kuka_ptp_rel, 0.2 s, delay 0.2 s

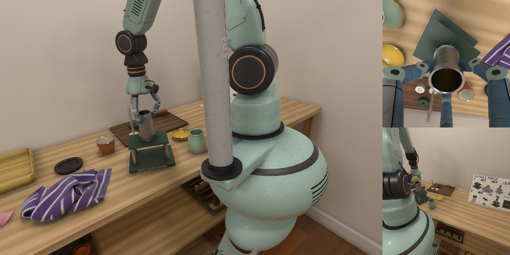R joints -21 15 129 -3 33 -37, 345 132 991, 0 0 -100, 49 87 0, 45, tips 0 -30 146, 27 16 146, -27 16 146. Torso joints 322. Base. Camera -321 527 1300, 66 -61 -44, -70 -71 -7

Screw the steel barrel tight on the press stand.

PTP_REL {A1 0.00, A2 0.10, A3 -0.17, A4 0.16, A5 0.39, A6 22.67}
GRIP(30.4)
